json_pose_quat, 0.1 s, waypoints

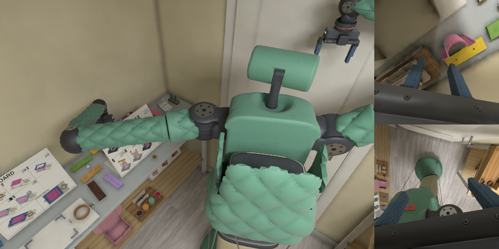R 347 -235 783, 0 0 -100, 0 -100 0, 110. L 341 935 180, 0 0 -100, -28 96 0, 43. Base. Camera -651 135 1289, 70 18 -69, 21 -98 -4
{"right": {"position": [0.347, -0.235, 0.783], "rotation": [0.000, 1.000, 0.000, -0.001], "gripper": 0.110}, "left": {"position": [0.341, 0.935, 0.180], "rotation": [0.000, -0.142, 0.990, -0.002], "gripper": 0.043}, "base": [0.000, 0.000, 0.000]}

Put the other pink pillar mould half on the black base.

{"right": {"position": [0.347, -0.235, 0.782], "rotation": [0.000, 1.000, 0.000, 0.000]}, "left": {"position": [0.323, 0.957, 0.140], "rotation": [-0.001, -0.178, 0.984, 0.001]}}
